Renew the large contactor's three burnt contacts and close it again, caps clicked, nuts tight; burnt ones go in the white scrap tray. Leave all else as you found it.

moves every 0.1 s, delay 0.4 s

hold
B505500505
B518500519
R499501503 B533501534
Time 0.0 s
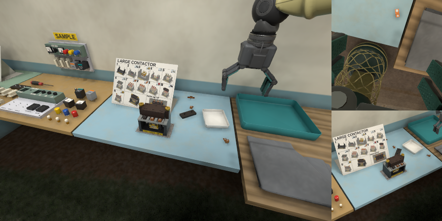C537 R565561363500600500596500471112e629480264

B543502544
B545502546
R498499499 B539501539
B526501526
hold
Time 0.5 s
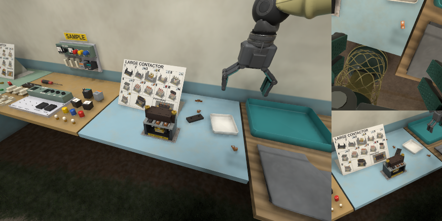C537 R565561363499600500596501471112e629480259

R500498496
hold
hold
hold
hold
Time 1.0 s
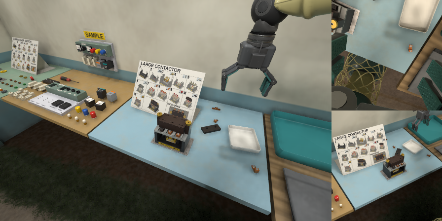C537 R565562363500600499596500471112e628479263

hold
hold
hold
R497501501500502500460
R493503501500507500460
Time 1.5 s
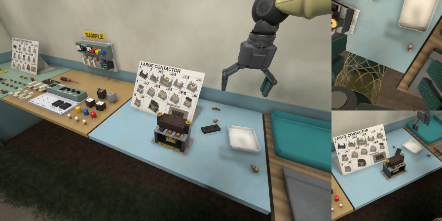C537 R565561363500600500596500471112e629480264

R483510504500517499460
R472518507500528500460e467484514
R461527510500540500463e453481519
R455534511500548500500e439479523
R453538512501549500500e431480525
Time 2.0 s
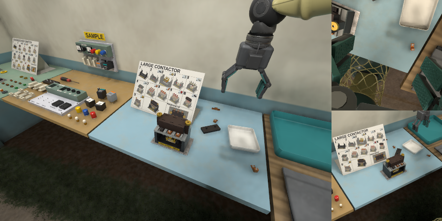C537 R563563363500600500593500463086e627479264

R453539512501549500500e427484525
R458539511501545500500e432491524
R465539509501538500500e440498522
R475533506501527501500e457502518
R486524503501514501500e476503512
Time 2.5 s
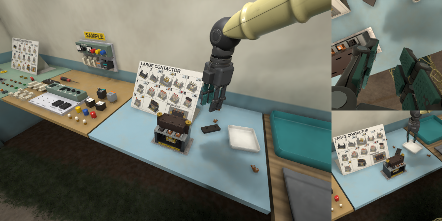C537 R540580369500600499536499407036e598468275

R495515501501506501500e490503507
R499507500e498502503
R500502500e500501501
Re500500501
R500500500
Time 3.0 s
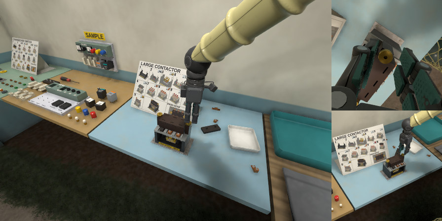C537 R526598372500600499485499401036e570467286

hold
hold
R498501500
R496502500
R496504500
R497508500
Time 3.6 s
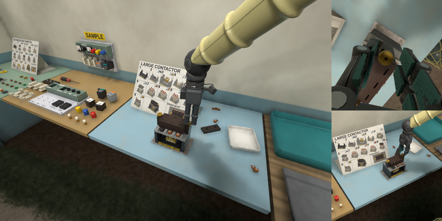C537 R526599372500600500484500401036e569468287

R498510500
R499510501
R499508500
R500504500
R500501500
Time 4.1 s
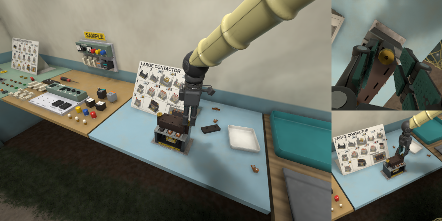C537 R525601372500600500484500401036e568468289

hold
hold
R500500500500495499481e506502501
R500500500500486499500
R500500499500468500500
R500500500500452500500e542515511
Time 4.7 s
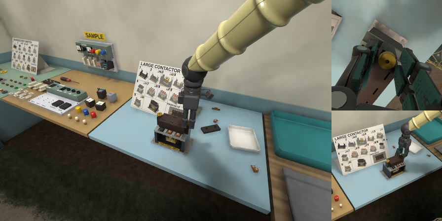C537 R525605372500600500484500401036e567469291

R500500500499445500500
R500500500499444501493e547523515
R500500500499444501504e546526515
R500501500499444500500e543528514
R500501500500444500500
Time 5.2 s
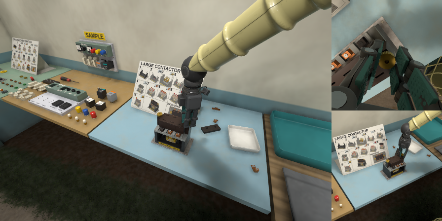C537 R525605372501600500530500405023e578473293

R500501500499443501500e537530513
R500501500499443501500e535532514
R500501500499445500500e530530513
R500501500499445500500
R500501500499446500500e523528510
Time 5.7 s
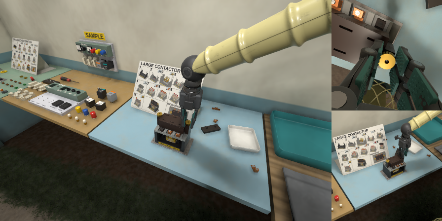C537 R525604372501600500598499481022e600486301

R500501500499447500500
R500501500499446501500e520528509
R500501500499446500500e518528509
R500501500499446500500
R500501500499447500500e513524508
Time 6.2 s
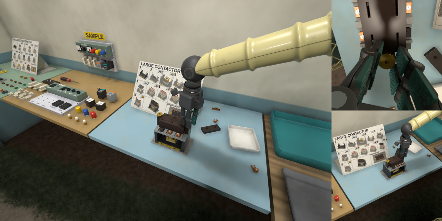C537 R525604372501600500564499577022e615502307

R500501499499446500500
R500501499499448500500e511523507
R500501499499448500500
R500501499499448500500e508521506
R500501499499448500500
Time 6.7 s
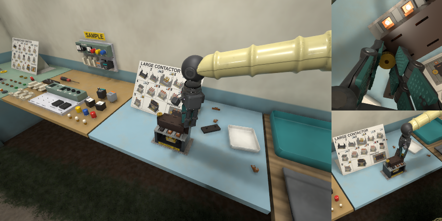C537 R525604372501600500466500594022e624515312

R500501499499449500500e506520506
R500501499499449500500
R500501499499451500500e505518505
R500501499500457500500
R500501499500466500500e502512504
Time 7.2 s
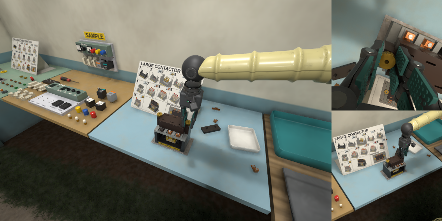C537 R525604372500600500403500523022e629526315

R500501499500481499500
R500501499500494499504
hold
hold
hold
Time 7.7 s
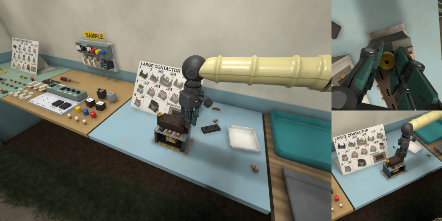C537 R525604372500600500418500442022e631535317

hold
R500500500500500500500
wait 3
R500501500500507500512
R500501499500515500500
R500501499500530500500e497491498
R499501499500544500500
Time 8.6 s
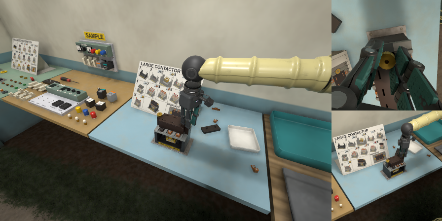C537 R525604372500600500422500437022e631536317

R499501500500550500500e494484497
R499501501500551500500e494485497
R499501500500551500500e494484496
R500500500501551500500
R500500500500552500500e492480494
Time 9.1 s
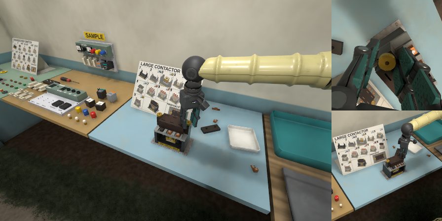C537 R525605372500600500401500485034e630531316

R500500501500553500500e492482495
R500500501500554500500
R500500500500553500500e489478494
R500500500500553500500e489479494
R500500500501553500500e487477493
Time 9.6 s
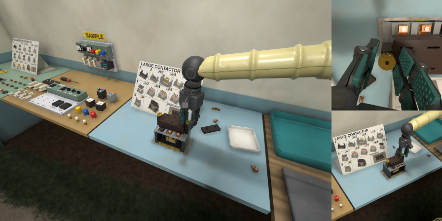C537 R525604372500600500433500574034e627522314

R500500500501553500500
R499500500500552500500e483476492
R499500500500552500500e482477492
R500500500500553500500e480476491
R500500500500554500500e478474491
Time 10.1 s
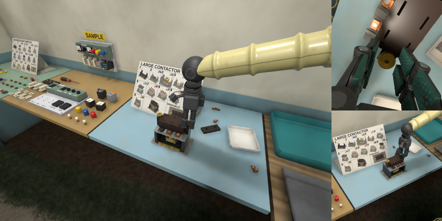C537 R525605372500600500529500596034e621510310

R499499500500553500500
R499499500500553500500e473473489
R500499500501553500500e472475489
R500499500501553500500
R500499500500553500500e465475488
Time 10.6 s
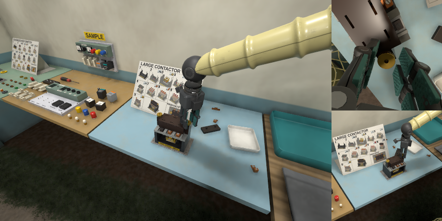C537 R525605372500600500597500525034e610496305

R499499500500553500500
R500499500500553500500e461478488
R500499500500552500500e461480488
R500500500501552500500e458482488
R499500500501547500500
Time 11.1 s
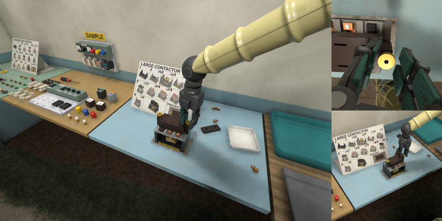C537 R525605372500600500572500430034e593481298

R499499499500537500500
R500499500500523500500e481494495
hold
R501500500500501500500
hold
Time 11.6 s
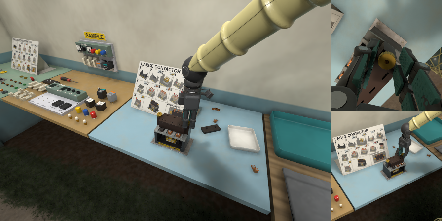C537 R525605372500600500485500401034e571470292

hold
hold
R500500500500494500483
R500500500500486500500
R500500500500470500500e527509507
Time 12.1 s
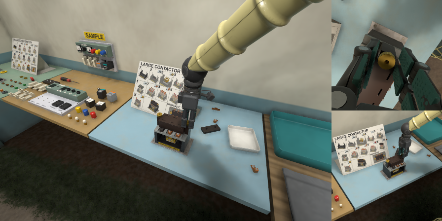C537 R525605372500600500471500404034e566469290

R500500500500454500500
R500500500500447500500e544519513
R500501500499447500494
R500501500499446500500e544524515
R500501500499447500500e543527515
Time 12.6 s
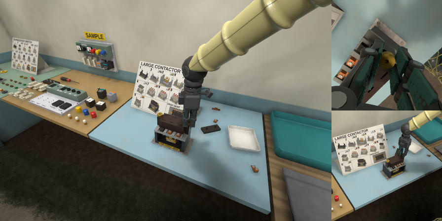C537 R525604372500600500505500400022e572471292

R500501500499447500500
R500501500499446500500e535528513
R500501500499446500500
R500501500499447500500e530529513
R500501500499447500500
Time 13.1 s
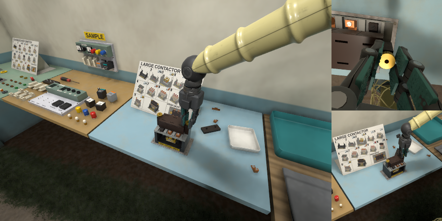C537 R525604372501600500588500453021e595482299

R500501500499446500500e525529511
R500501500499447500500
R500501500499447500500e521528510
R500501500499446500500
R500501500499446500500e517527509
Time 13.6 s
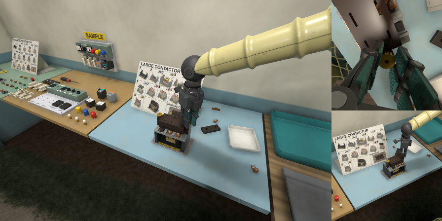C537 R525604372501600500586499551021e611497305

R500502500499447500500
R500502500499447500500e513525508
R500502500499447500500
R500502500499447500500e511524507
R500502500499447500500
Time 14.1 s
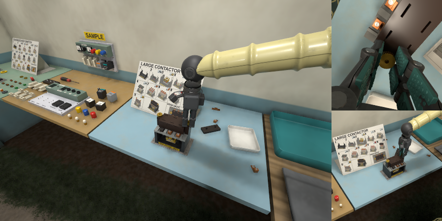C537 R525604372501600501501499600021e621511310

R500502500499448500500e508522507
R500502500499449500500e507522507
R500502500499449500500e506520506
R499502500499449500500e505520506
R499502499500449500500
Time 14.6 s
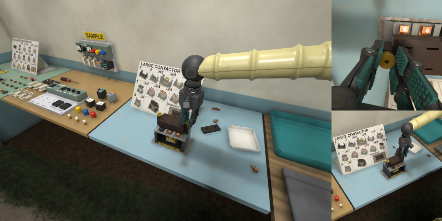C537 R525604372500600500416500554021e627523314

R499502499500454500500e503515504
R499502499499463499500
R499502500499477499500e502509503
R499502500500491500500
R499502500500498500500
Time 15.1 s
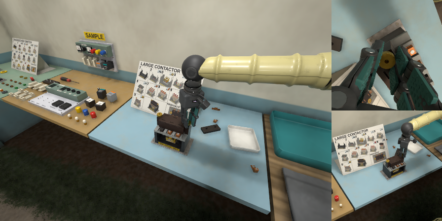C537 R525604372500600500408500462021e630533317

hold
R500500500
hold
hold
hold
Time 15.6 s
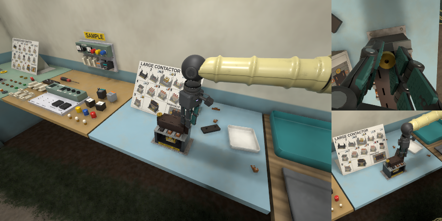C537 R525604372500600500422500437021e631536318

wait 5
R500501500500506500513
R500502500500514500500
R499501499500529500500e498492498
R499500499500544500500
R499500500500549500500e496485496
R500499500501550500500
R500500500501551500500e496484495
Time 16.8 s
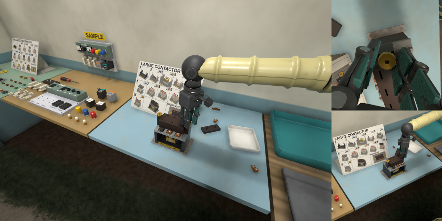C537 R525604372500600500416500446035e631535317

R500499500500552500500
R500500500500551501500e493482495
R500499500501552500500e493481494
R500499500501553500500
R499499500500553500500e490478493
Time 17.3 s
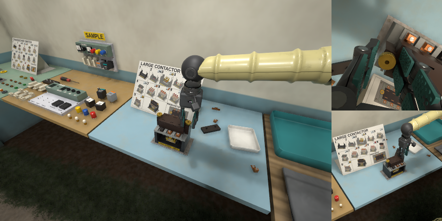C537 R525604372501600500406500533034e628527315

R499499500500553500500
R500500500500553500500e488478493
R500499500501553500500e488479493
R500500500501553500500
R500499499500553500500e483475491
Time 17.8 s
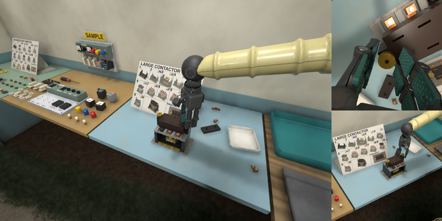C537 R525604372500600500478500597034e624515312

R500499499500553500500
R500500500501554500500e479474490
R500499500501553500500
R499499500500553500500e475474490
R499499500500553500500
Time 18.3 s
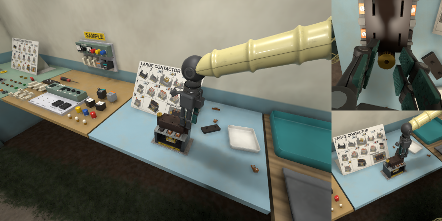C537 R525604372500600500571500570034e616502307

R500500500501553500500e471475488
R500499500501553500500
R500499500500553501500
R500499500500553501500e463477487
R500499500501553500500e461479488
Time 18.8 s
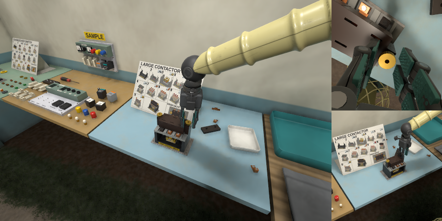C537 R525604372500600500597499475034e602488302

R500499500501552499500
R500499500500546500500e462485489
R499499500500537500500
R500500500500523500500
hold
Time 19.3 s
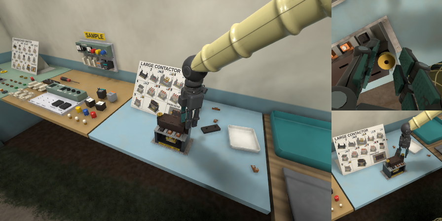C537 R525604372500600500528500404034e582475294

R500500500500501500500
hold
R500500500500500500483
R499500499500496500500
R500500499500489500500e512503502
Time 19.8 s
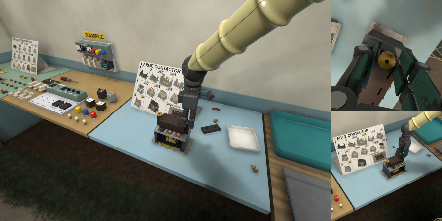C537 R525604372500600500472500404034e567469291

R500500500500474500500
R500500500500458500500e538513510
R500500500500449500495
R500500500499447500500e545522514
R500500500499447500500
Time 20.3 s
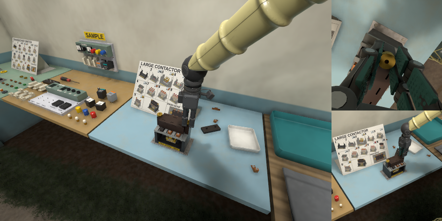C537 R525604372500600500479500402021e570470291

R500500500499447500500e542526514
R500500500499446500500
R500500500499447501500e536528513
R500500500499447500500e534529513
R500500500499447500500
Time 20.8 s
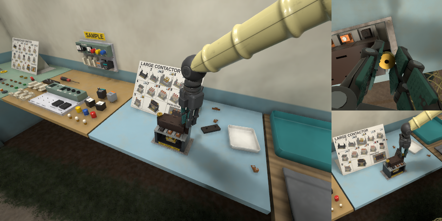C537 R525604372501600500565500424021e590479297

R500500500499446500500e527529511
R500500500499447500500
R500500500499447500500e522528510
R500501500499446500500
R500501500499447500500e518527510
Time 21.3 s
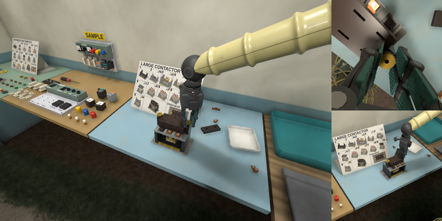C537 R525604372501600500599499517021e609494304

R500501500499448500500
R500501500499446500500e515525508
R500501500499446500500
R500501500499446500500e512524507
R500501500499447500500
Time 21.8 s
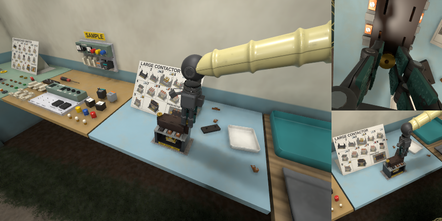C537 R525604372501600500537499593021e620508309

R500501500499448500500e509522507
R500501500499449500500
R500501500499449500500e507520506
R500501499499449500500e506521506
R500501499499449500500e505519505
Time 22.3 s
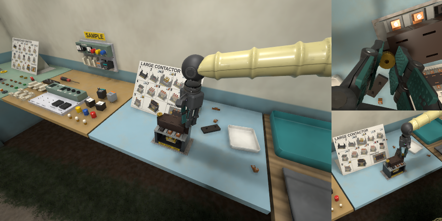C537 R525603372500600500440500580021e626521313

R500500499500449499500e504517505
R500500499500453499500
R500501499499461500500e502512504
R500501499499473500500
R500501499499487499500
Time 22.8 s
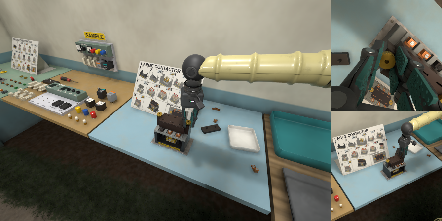C537 R525603372500600500400500494021e630531316

hold
R500501499500500500500
R500501499500500500500
hold
R500500500500500500500
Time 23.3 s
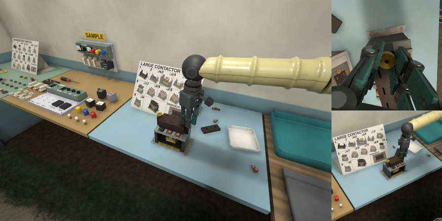C537 R525603372500600500422500437021e632537318

hold
hold
hold
R500500500500500500500
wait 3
R500500500500507500513
R500500500499516500500
R499501499499530500500e496491499
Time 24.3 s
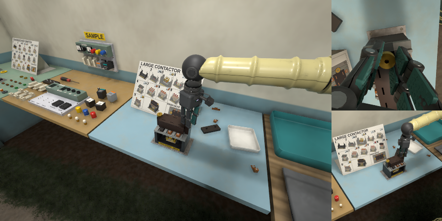C537 R525603372500600501423500436021e632537318

R499500499500544500500e496488497
R499500500501550500500
R499499500501550500500e495483496
R499499499500550500500
R500500500500550500500e494482495
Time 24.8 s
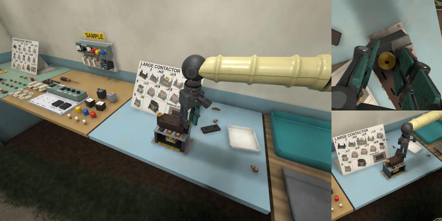C537 R525604372500600500406500466034e631534317

R500500500500551500500
R500500500500553500500e493481494
R500499500501554500500
R500500500501553500500e491480494
R499499500500553500500
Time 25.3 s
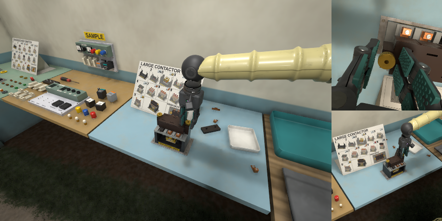C537 R525604372500600500419500558034e628525315

R499500500500554500500e488478493
R500499500501553500500
R500499499501553500500e486476491
R500499499500553500500
R500500500500553500500e482476491
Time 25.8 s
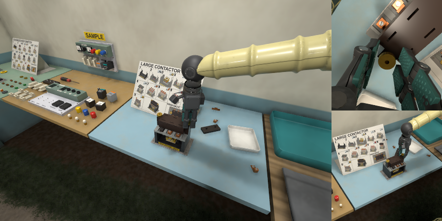C537 R525604372500600500508500600034e622513311

R500499501500553500500
R500499500501553500500e478475490
R500499500501554500500
R500500500500553500500e473474489
R499499500500552500500
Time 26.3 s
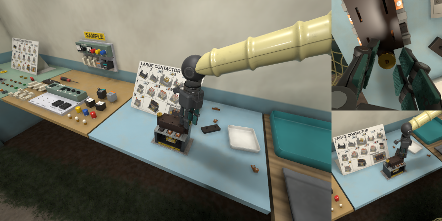C537 R525604372500600500589500545034e614500306

R500499500501553500500e468474488
R500499500501553500500
R500500500500553501500e463477487
R500499500500553500500e461479487
R500499500501552500500
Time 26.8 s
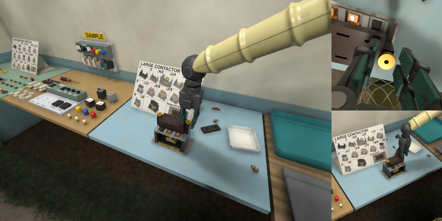C537 R525604372500600500585499447034e599485300

R499499500501546500500e463484489
R499499499500537500500
R501500500500523500500
hold
R500500500500501500500
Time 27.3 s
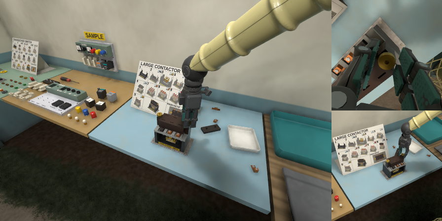C537 R525604372500600500501500400034e578473293

hold
R499500500500499500483
R499500499500495500500
R500500499500490500500
R501500500500475500500e523508506
